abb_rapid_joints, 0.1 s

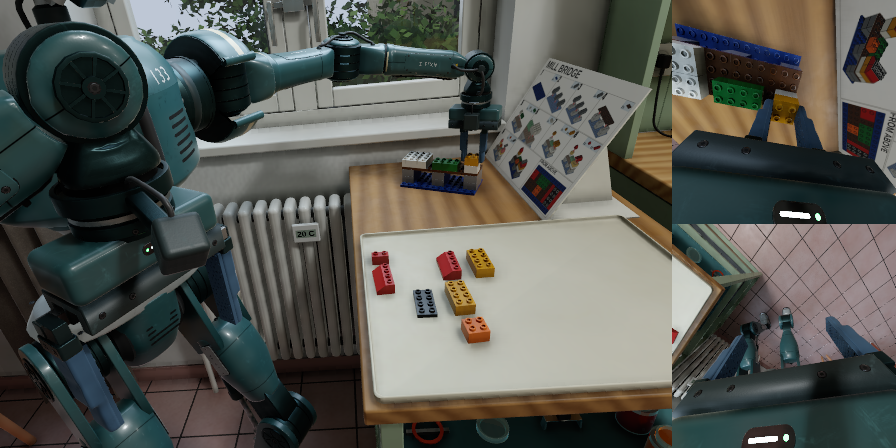R joints 78 44 -58 119 -86 115 -106, 375 -180 1075, 0 0 -100, 0 -100 0, 110. L joints 88 83 -97 57 -85 81 67, 362 688 939, 1 1 -100, 100 7 1, 30. Torso joints 417. Base. Camera 636 -314 1315, -50 73 -47, 84 53 -9
T_ROB_R: MoveAbsJ [78.2,44.2,-57.7,119.4,-85.6,115.0,-106.3], vmax, fine, tool0;
T_ROB_R: g_MoveTo 110.0;
T_ROB_L: MoveAbsJ [87.7,83.2,-97.4,56.7,-85.2,81.2,67.0], vmax, fine, tool0;
T_ROB_L: g_MoveTo 30.3;
Set_torso [417.2];
Set_base [0.0,0.0,0.0];

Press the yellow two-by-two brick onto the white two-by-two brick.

T_ROB_R: MoveAbsJ [78.3,44.0,-57.7,119.2,-85.6,115.1,-106.2], vmax, fine, tool0;
T_ROB_L: MoveAbsJ [87.4,82.9,-97.6,56.1,-84.8,81.3,66.7], vmax, fine, tool0;
T_ROB_L: g_MoveTo 1.3;
Set_base [-0.1,0.1,0.0];
